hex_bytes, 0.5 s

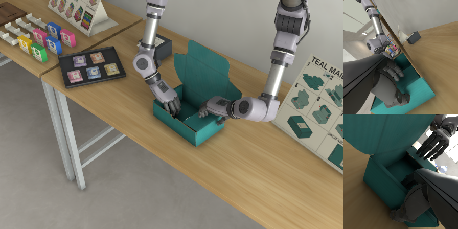R -13 1078 1226, -1 100 1, 82 1 -57, 52, tips 15 14 125, 24 80 125, 5 81 125, -14 81 122, -35 81 109. L 157 1017 1112, -22 95 23, 65 32 -69, 43, tips 15 -18 125, 23 -77 126, 5 -75 125, -13 -75 122, -34 -76 109. Base. Camera 1915, 0 67 74, 100 0 0

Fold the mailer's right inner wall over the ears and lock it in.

80080080080080080071E7FF7FC7F280080080080080780C8008008008008008007F88058935AC7FA8018F4800800800800800800800800800800800800800800800800800800
